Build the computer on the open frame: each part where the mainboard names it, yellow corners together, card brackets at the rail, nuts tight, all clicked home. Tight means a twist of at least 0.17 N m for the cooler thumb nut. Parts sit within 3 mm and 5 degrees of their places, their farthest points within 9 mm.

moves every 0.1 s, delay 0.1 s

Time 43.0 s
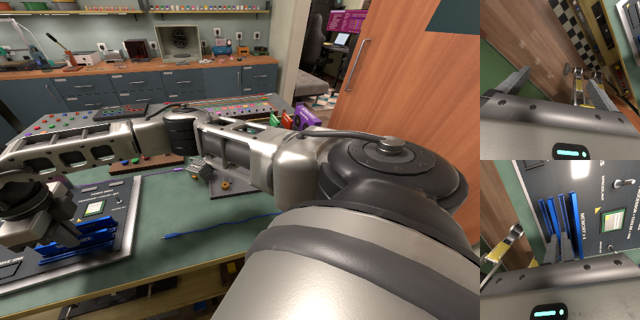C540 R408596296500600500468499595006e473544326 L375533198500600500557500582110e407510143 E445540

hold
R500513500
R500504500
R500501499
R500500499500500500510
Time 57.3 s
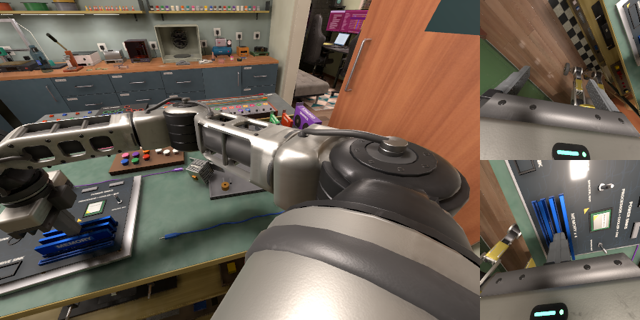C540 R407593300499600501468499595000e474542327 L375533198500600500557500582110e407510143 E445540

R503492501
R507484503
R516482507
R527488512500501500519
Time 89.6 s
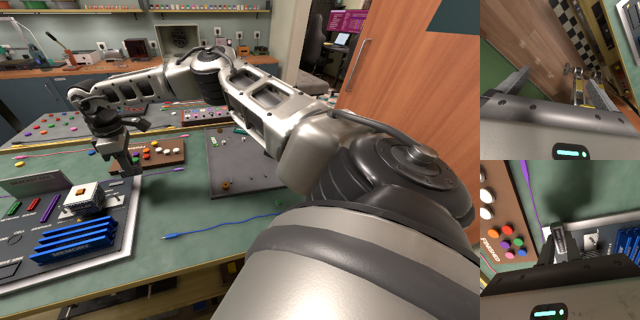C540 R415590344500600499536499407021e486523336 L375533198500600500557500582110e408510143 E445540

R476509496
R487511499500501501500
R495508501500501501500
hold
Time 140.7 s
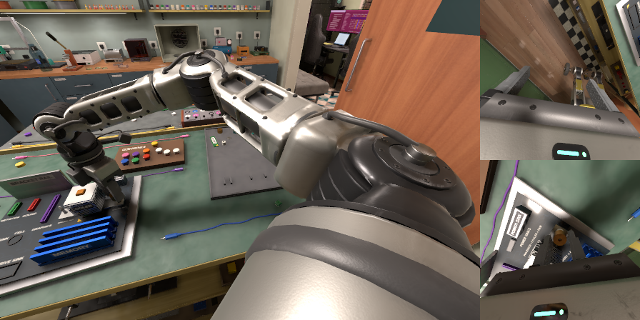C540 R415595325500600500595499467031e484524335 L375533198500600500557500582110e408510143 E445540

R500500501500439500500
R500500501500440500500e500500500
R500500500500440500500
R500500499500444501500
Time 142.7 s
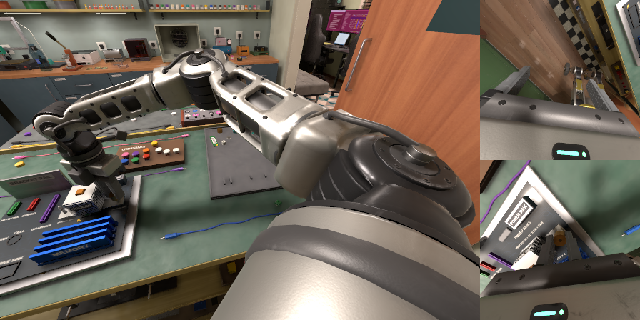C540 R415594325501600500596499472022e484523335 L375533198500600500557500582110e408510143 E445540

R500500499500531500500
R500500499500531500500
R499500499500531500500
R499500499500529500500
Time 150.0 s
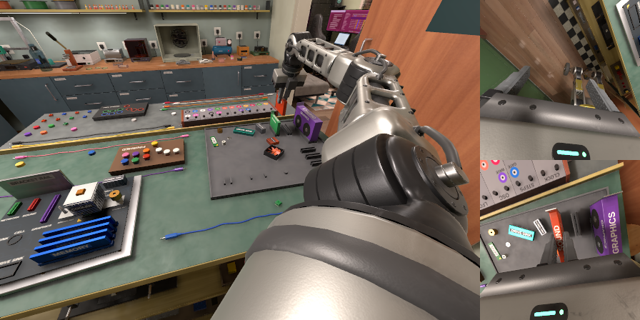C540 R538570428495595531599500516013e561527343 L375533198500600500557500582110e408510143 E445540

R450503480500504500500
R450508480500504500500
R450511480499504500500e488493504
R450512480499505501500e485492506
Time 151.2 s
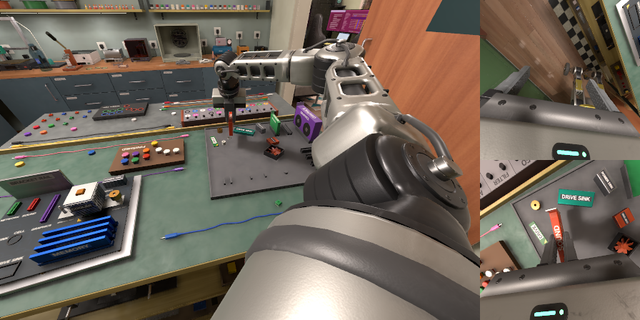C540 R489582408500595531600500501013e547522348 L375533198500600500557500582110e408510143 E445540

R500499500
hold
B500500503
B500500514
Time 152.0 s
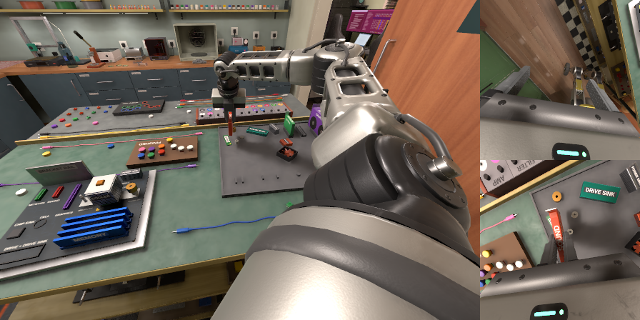C540 R488581408500595531600500501013e549522347 L375533198500600500557500582110e406510145 E445540

R499500499 B500500570
B500500573
B500500572
B500500568
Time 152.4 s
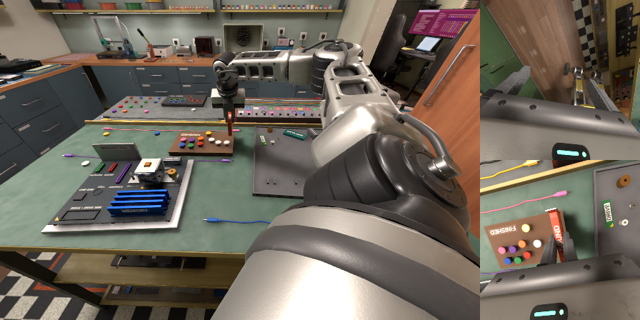C540 R488582408500595531600500501013e550522347 L375533198500600500557500582110e406510145 E445540

B500500561
B500500551
B500500538
R501500500 B500500523
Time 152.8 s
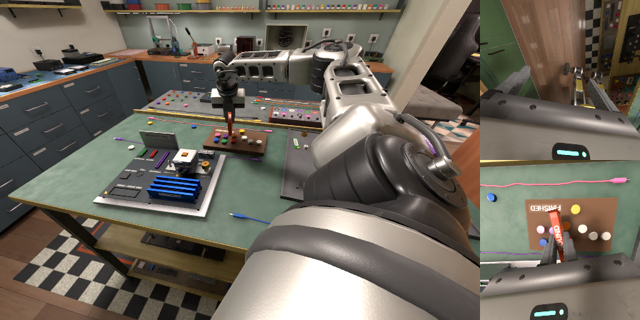C540 R488582408500595531600499501013e548522348 L375533198500600500557500582110e407510144 E445540

R502500501 L500500501 B500500509
R503500501 L500500502
hold
hold
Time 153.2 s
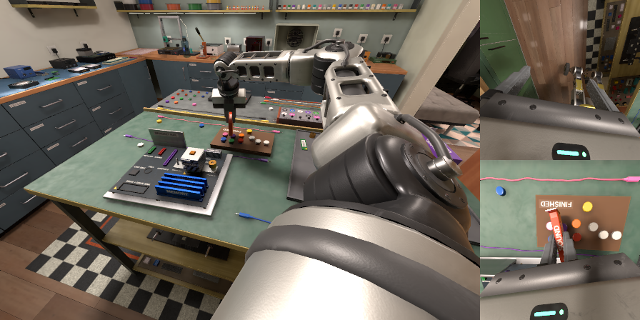C540 R489582408500595531600500501013e546522348 L375533198500600500557500582110e408510143 E445540

hold
R495495498
R488491495500501500500
R476487490500502500500
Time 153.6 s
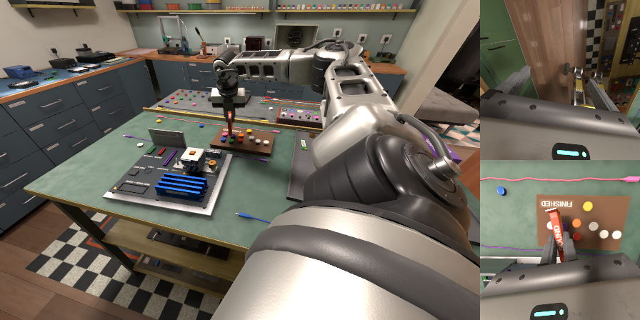C540 R488580407500595531600500501013e546522348 L375533198500600500557500582110e408510143 E445540

R466486486500503500500
R458485483500504500500
R453484481500504500500
R450483480500504500500
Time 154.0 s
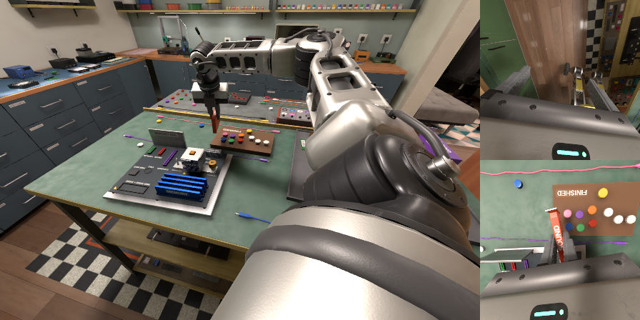C540 R472574401501595531600500496013e537518349 L375533198500600500557500582110e408510143 E445540

R450485479500504500500
R449486479500504500500e454489493
R450489480500504500500e452490490
R450492480500504500500
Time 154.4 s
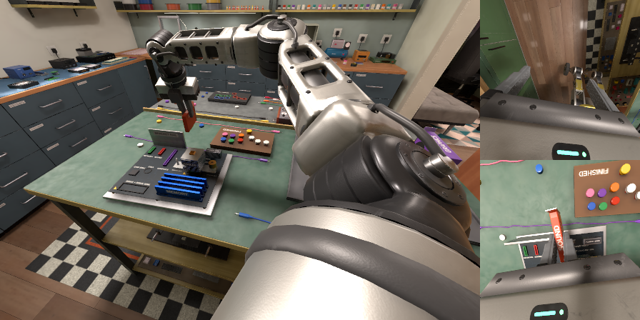C540 R451568392503595531599500490013e518513347 L375533198500600500557500582110e408510143 E445540

R451497480500504501500
R455503482500504501500
R462508485501504500500
R473512489
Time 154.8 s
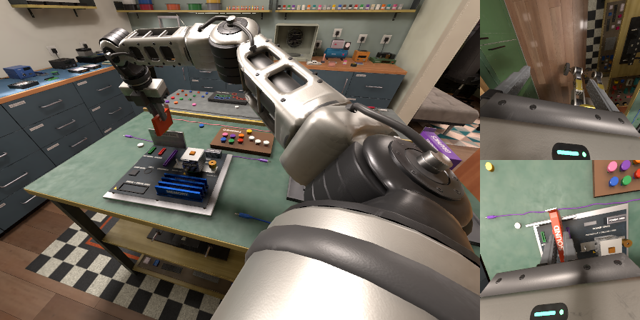C540 R431568384505595530599500484013e497513341 L375533198500600500557500582110e408510143 E445540

R483513493500501500500
R493509498
R498503499
R500500500
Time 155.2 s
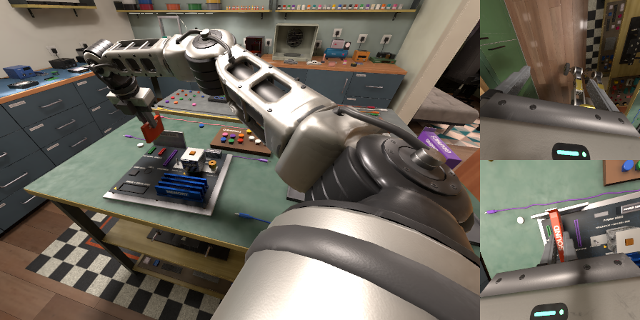C540 R425572381506595530598500482013e488517337 L375533198500600500557500582110e408510143 E445540

hold
R500501500
R499508499
R499517499
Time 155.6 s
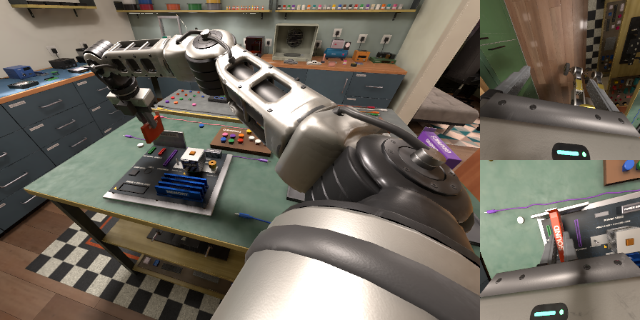C540 R424573381506595530598500482013e488517337 L375533198500600500557500582110e408510143 E445540

R499529500
R500537500
R500529500
R500514500
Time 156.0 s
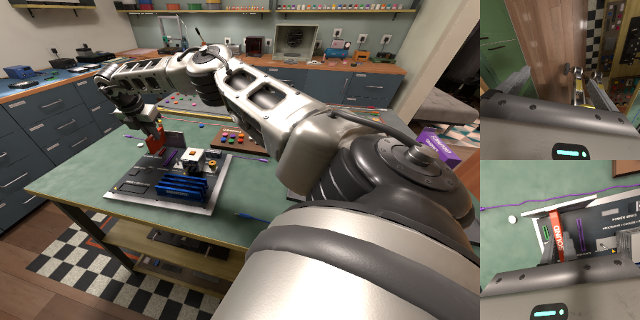C540 R424586380506595530598499482013e487522337 L375533198500600500557500582110e408510143 E445540

R500507500
R500509499
R500513499
R501518499
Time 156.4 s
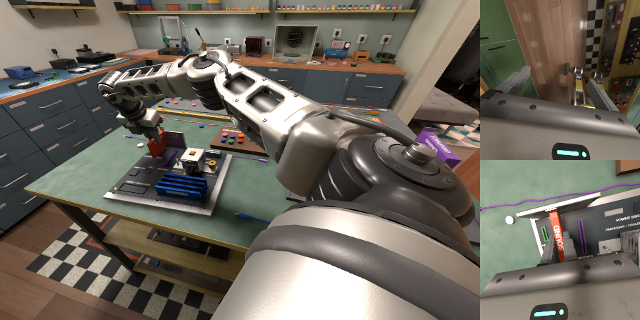C540 R424588381506595531598500482013e487525338 L375533198500600500557500582110e408510143 E445540

R501523500
R501526500
R501526500
R501525500
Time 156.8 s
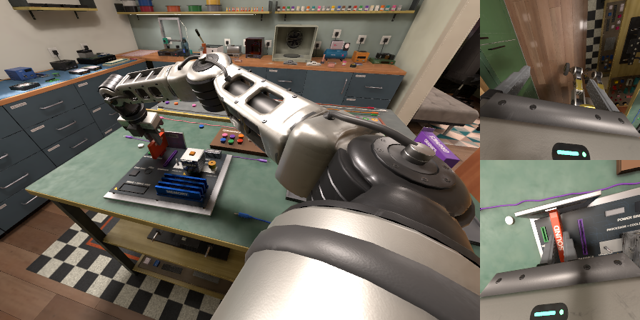C540 R424589382505594533598501482013e486525338 L375533198500600501557500582110e408510144 E445540

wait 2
R500513500
R500503500
R500501500
R500500500498499501510
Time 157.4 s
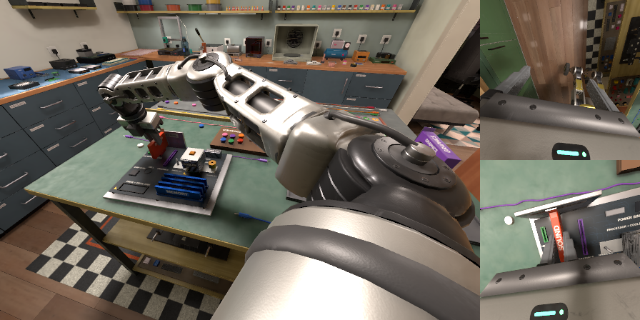C540 R424589381506594532598500482013e487525338 L375533198500600500557500582110e408510143 E445540

R500500500498500501507
hold
R500500499
R500498499
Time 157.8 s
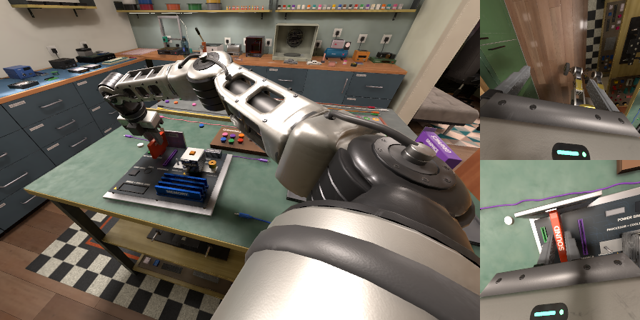C540 R424589381506595531598500481020e487525337 L375533198500600500557500582110e408510143 E445540

R500488500
R501478500
R505476500500499500500
R511481501499499500508
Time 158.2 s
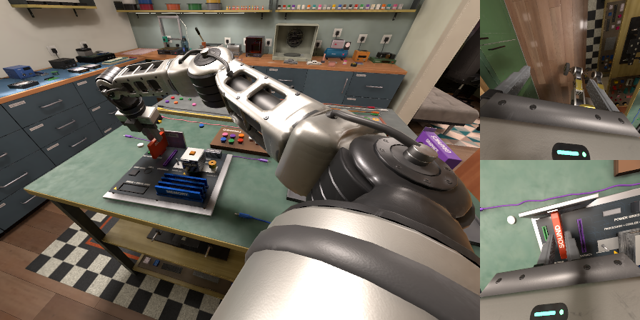C540 R424584381505595530598500482020e488523338 L375533198500600500557500582110e408510143 E445540

R522488503499499500500
R534494503498498500500
R545498504497498500500e548490518
R550501505497498501500e553492516
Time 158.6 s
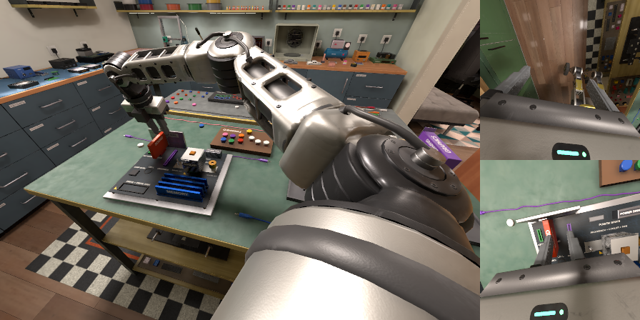C540 R433578382505596529599500484028e499518343 L375533198500600500557500582110e408510143 E445540

R553504504496497501500e555497513
R553505504496497500500
R554506505496497500500
R553507505497497500500
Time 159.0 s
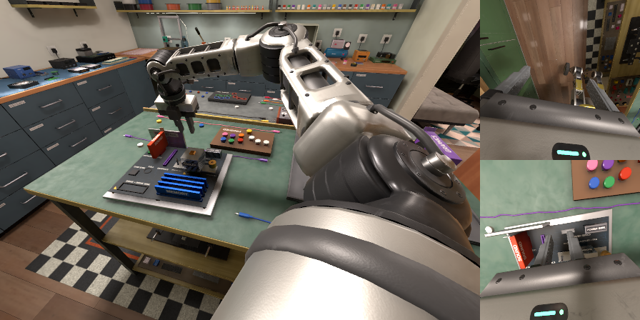C540 R455579384503597525599500488028e522516349 L375533198500600500557500582110e408510143 E445540

R554508505497497500500
R553508504496497500500
R553509504496497500500
R553508505497498500500
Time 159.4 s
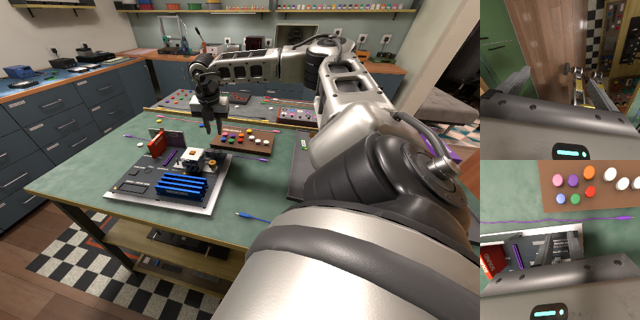C540 R478582386501598520600501492028e545521348 L375532198500600500557500582110e408510143 E445540

R553508505497498500500
R553509505497497499500
R554509505497497499500
R554509504496497500500
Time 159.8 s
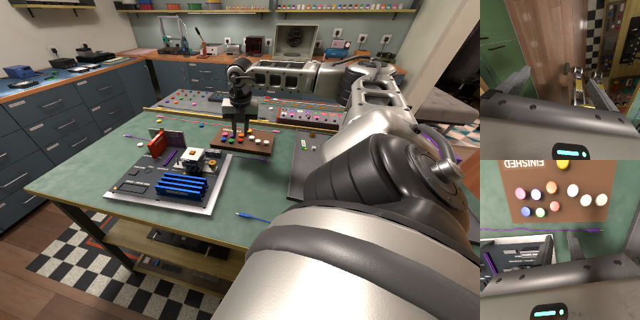C540 R501586388500599515600501496028e563530342 L375532198500600500557500582110e408510143 E445540

R553509504496497500500
R553509505497497499500e524520480
R553509505497498499500e520520481
R553509505497498500500
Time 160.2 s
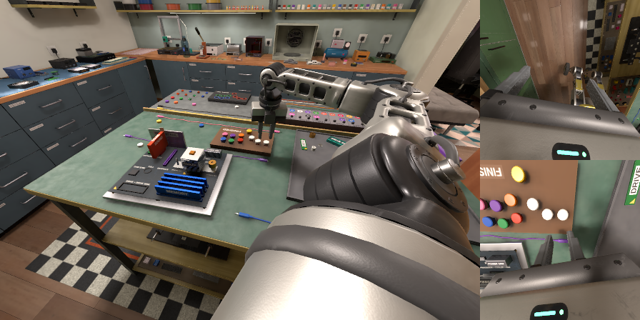C540 R524589390500599510600500501028e576538334 L375532198500600500557500582110e408510143 E445540

R553510505497497500500
R553510505497497499500
R553510505497497499500
R553510505497497499500e507507490
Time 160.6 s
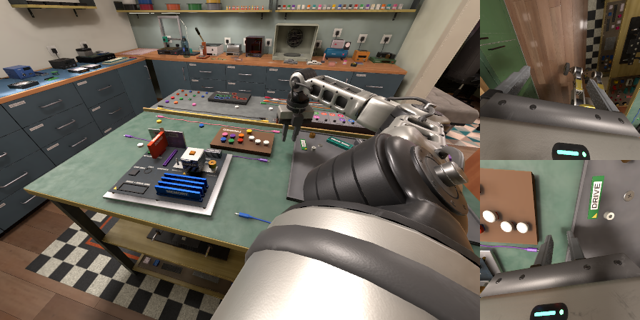C540 R547594392499600505600500505028e583544327 L375533198500600500557500582110e408510143 E445540

R548510504497498500500e504506494
R540510503498498500500e502503498
R529508503499498499500
R518507502499499499500
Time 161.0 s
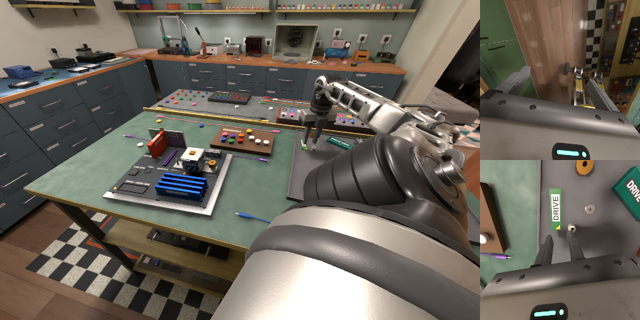C540 R568598394499600501600501508028e585546324 L375533198500600500557500582110e408510143 E445540

R508504501
hold
hold
R499508500
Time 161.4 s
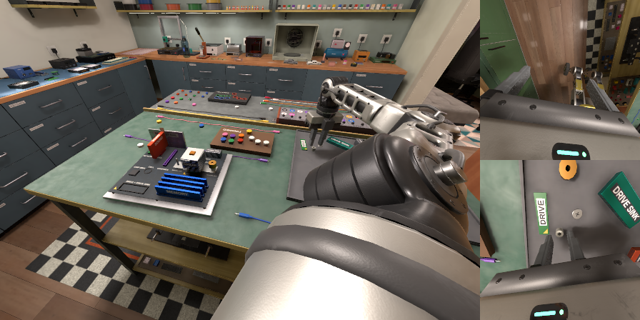C540 R573600395500600500600500509028e585546324 L375533198500600500557500582110e408510143 E445540

R500515500
R500514500
R500508500
hold
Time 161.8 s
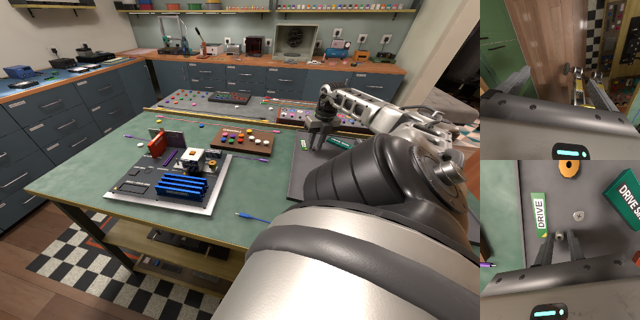C540 R572605395500600500600500509028e585546324 L375533198500600500557500582110e408510143 E445540

hold
hold
R500500500500500500472
hold
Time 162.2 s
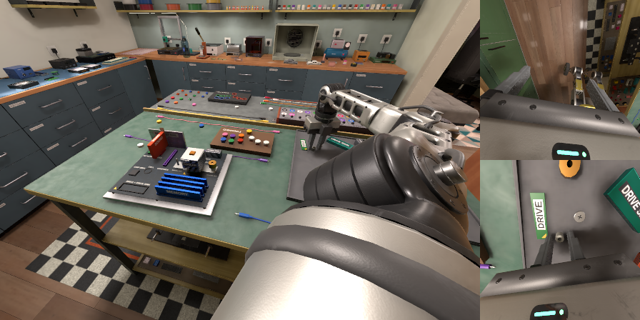C540 R572605395500600500600500509022e585546324 L375533198500600500557500582110e408510143 E445540

hold
hold
R500495500
R500486500
R499480500
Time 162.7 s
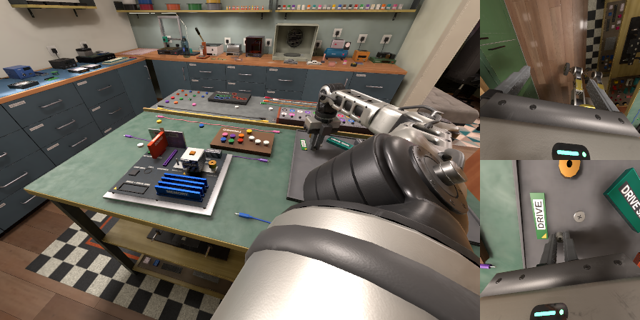C540 R572605395500600500600500509014e585546324 L375533198500600500557500582110e408510143 E445540

R497479499e500500500
R490481498e499502501
R480484496500499500500
R469486493
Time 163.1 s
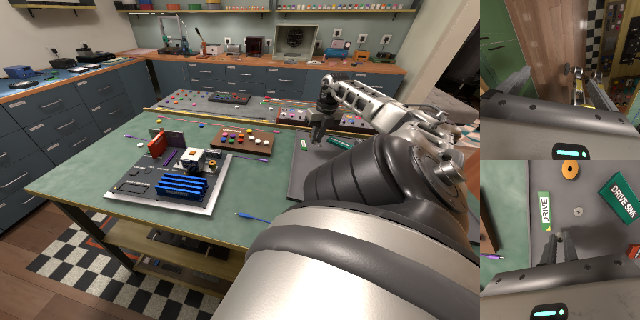C540 R571596394500600500600500509014e585546324 L375533198500600500557500582110e408510143 E445540

R459487490500499500500
R453488488
R451490488499499501500
R451491488499498501500e490496512
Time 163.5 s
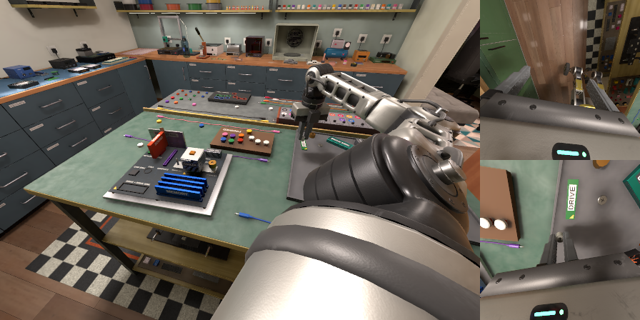C540 R554590390501600501599499511014e584544325 L375533198500600500557500582110e408510143 E445540

R451490488e489494513
R451490488500499500500e487492514
R451491487500499500500
R451491488500498500500
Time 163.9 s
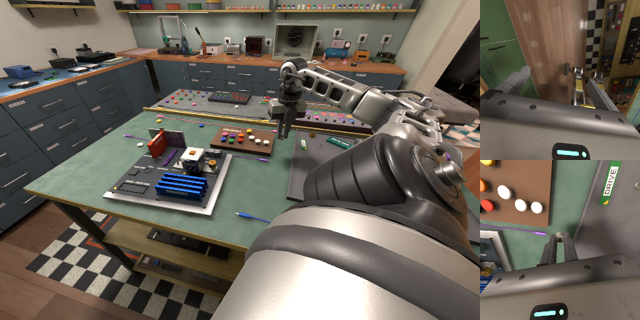C540 R533586385500600500599500513014e579541330 L375533198500600500557500582110e408510143 E445540

R451492487
R450491488500499501500
R451492488500498501500
R451492488
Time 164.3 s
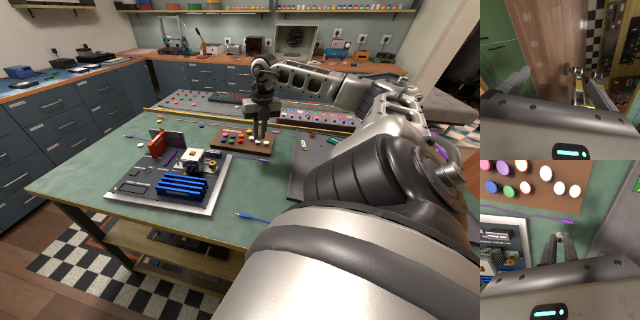C540 R512583380501600500599499515014e571534338 L375533198500600500557500582110e408510143 E445540

R451492488
R451492488500499500500
R451493488500498500500
R451494488
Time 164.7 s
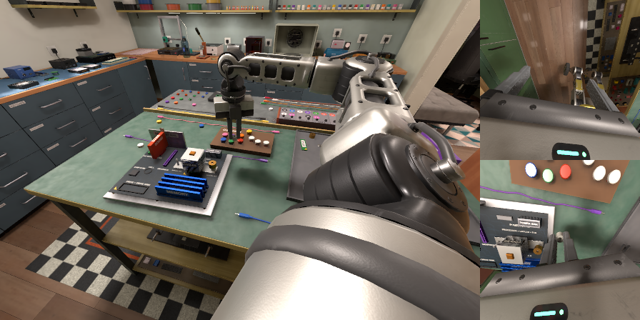C540 R491579374500600500599499517014e557526345 L375533198500600500557500582110e408510143 E445540

R450495488500499501500
R450497488500499501500e456484506
R451500488500498501500
R452502489
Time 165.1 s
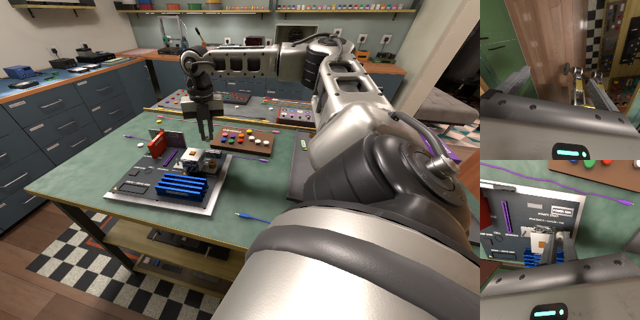C540 R470577369501600500598500518014e539519349 L375533198500600500557500582110e408510143 E445540

R455508489500499500500
R461513491500499500500
R470517493
R482519495
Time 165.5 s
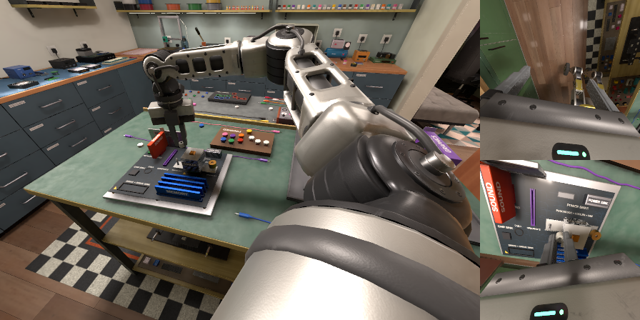C540 R451580364501600500598499520014e520517349 L375533198500600500557500582110e408510143 E445540

R492519498
R498515500
hold
hold
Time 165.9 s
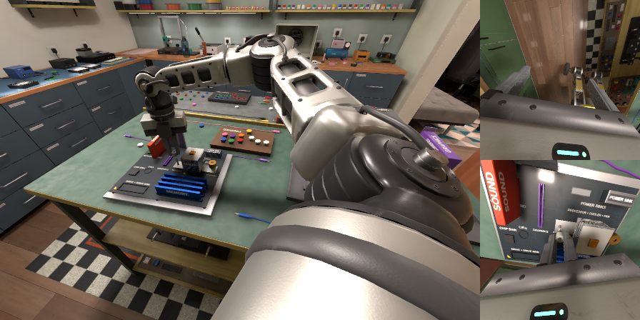C540 R445588363500600500598500520014e515520348 L375533198500600500557500582110e408510143 E445540

hold
hold
hold
R500502501500499500500
R500503501
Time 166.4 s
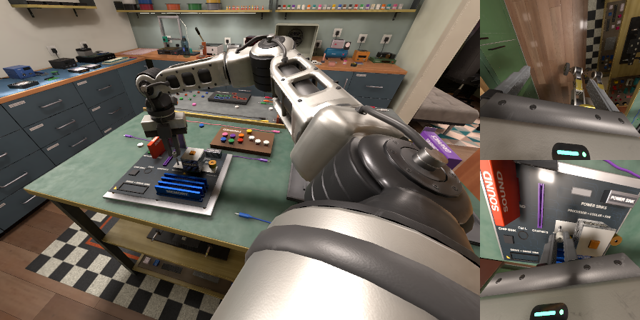C540 R446588363500600500598500521014e515520348 L375533198500600500557500582110e408510143 E445540

R500505501
R500506500
R500506500
R500506500
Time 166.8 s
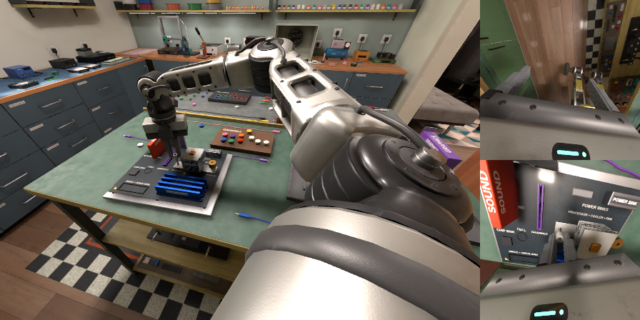C540 R446590363500600500598500521014e515521349 L375533198500600500557500582110e408510143 E445540

R500506500
R500506500
R500505500
R500505500
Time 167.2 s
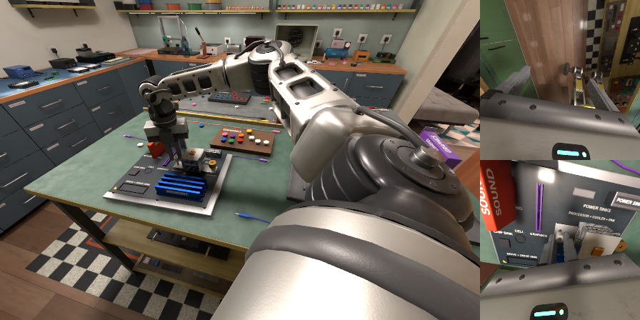C540 R446593363500600500598500521014e514522349 L375533198500600500557500582110e408510143 E445540

R500506500
R500506500
R500506500
R500506500
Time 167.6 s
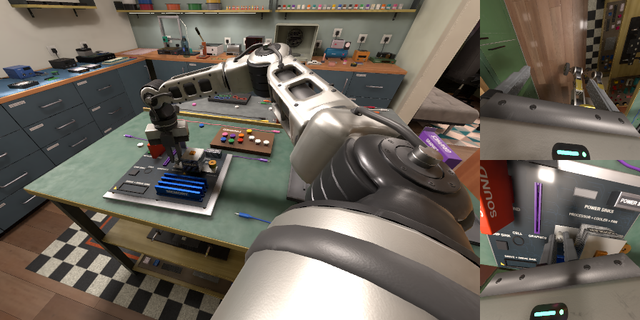C540 R446595363500600500598500521014e514523349 L375533198500600500557500582110e408510143 E445540

R500506500
R500505500
R500504500
hold
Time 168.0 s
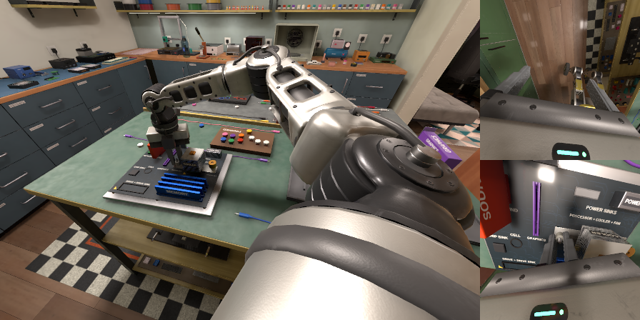C540 R446597363500600500598500521014e514524349 L375533198500600500557500582110e408510143 E445540

hold
R500501500500500500510
R500501500500500500508
R500500500
R500489500
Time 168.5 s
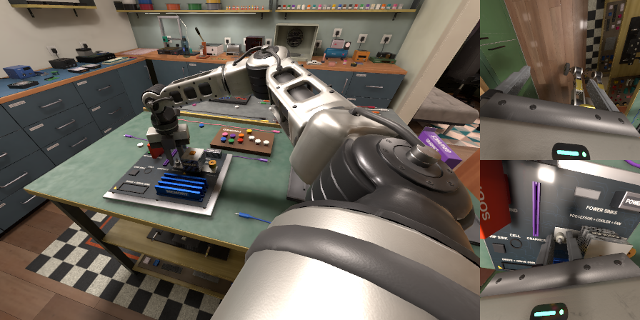C540 R446598363500600500598500521022e514524349 L375533198500600500557500582110e408510143 E445540

R500476500e504488499
R502467500e506482498
R504465501500498500500e508486499
R512471505499494500500e513492501
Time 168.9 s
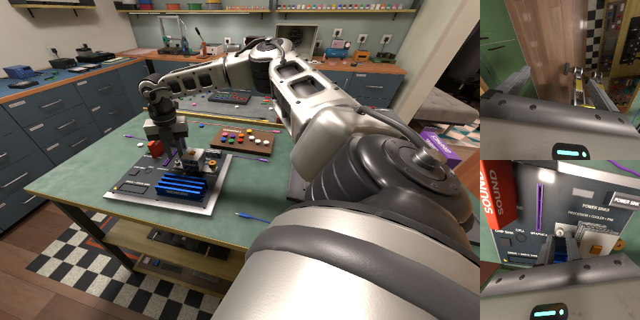C540 R446589363500600500598500521022e515520348 L375533198500600500557500582110e408510143 E445540

R522480510498489500515e521495502
R534490515498484499500
R543495518498480499500
R548499520498477499500
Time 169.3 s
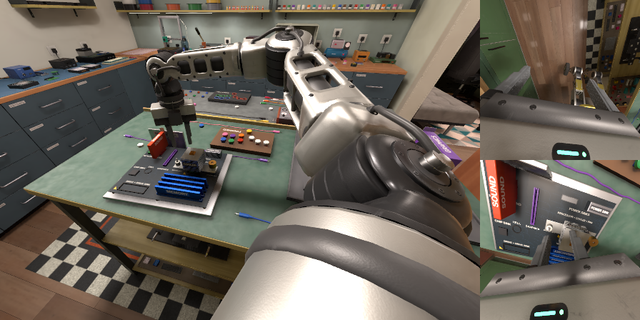C540 R455580367500600498593500536037e524517349 L375533198500600500557500582110e408510143 E445540

R549502521498476499500
R549505521498476498500
R549506520498476498500
R550506520499476498500
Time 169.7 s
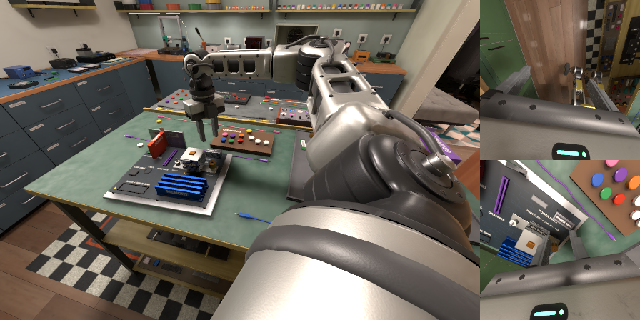C540 R475581376503600496576501565037e540521349 L375533198500600500557500582110e408510143 E445540

R550507521499476498500
R549508521499476497500
R549508521499476497500
R549508521499476498500
